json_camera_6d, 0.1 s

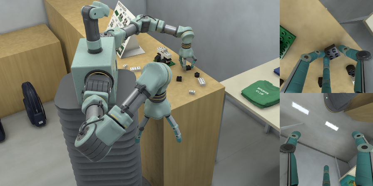R 63 134 1086, 5 80 60, 88 -32 36, 142, tips 0 -82 147, 71 41 147, -71 41 147. L 299 -169 2019, 5 80 59, 97 -17 15, 29, tips 0 45 146, 10 -6 146, -10 -6 146. Base. Camera 2048, -5 -80 -59
{"right": {"position": [0.063, 0.134, 1.086], "rotation": [-0.477, -0.506, 0.719, 0.877, -0.322, 0.356], "gripper": 0.142, "thumb": [0.000, -0.082, 0.147], "index": [0.071, 0.041, 0.147], "middle": [-0.071, 0.041, 0.147]}, "left": {"position": [0.299, -0.169, 2.019], "rotation": [-0.220, -0.569, 0.792, 0.974, -0.169, 0.149], "gripper": 0.029, "thumb": [0.000, 0.045, 0.146], "index": [0.010, -0.006, 0.146], "middle": [-0.010, -0.006, 0.146]}, "base": [0.000, 0.000, 0.000]}

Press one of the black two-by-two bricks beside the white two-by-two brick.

{"right": {"position": [0.063, 0.135, 1.086], "rotation": [-0.477, -0.506, 0.719, 0.877, -0.322, 0.356], "gripper": 0.142, "thumb": [0.000, -0.082, 0.147], "index": [0.071, 0.041, 0.147], "middle": [-0.071, 0.041, 0.147]}, "left": {"position": [0.299, -0.169, 2.019], "rotation": [-0.220, -0.569, 0.793, 0.974, -0.170, 0.149], "gripper": 0.028, "thumb": [0.000, 0.041, 0.146], "index": [0.010, -0.006, 0.146], "middle": [-0.011, -0.006, 0.146]}, "base": [0.000, 0.000, 0.000]}
